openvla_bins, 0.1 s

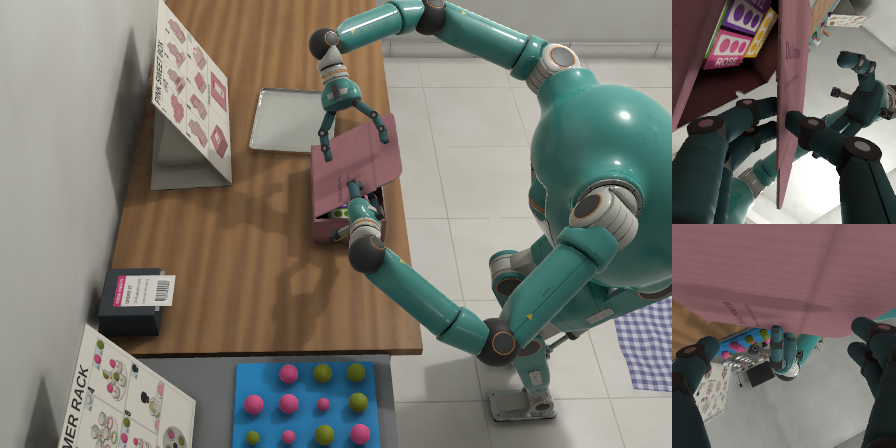R 43 -172 1652, 29 96 -5, 93 -29 -22, 112, tips 0 -65 146, 12 64 147, -12 64 147. L 56 -73 1625, -1 -56 83, -50 -71 -49, 0, tips 0 8 143, 12 -10 145, -12 -9 145. Base. Camera 2094, 3 -67 -74

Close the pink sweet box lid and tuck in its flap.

129 138 122 133 139 122 226 128 128 128 128 128 128 128 128 128 128 128 128 128 128 128 0 128 128 128 128 128 127 128 128 128 128 128 128
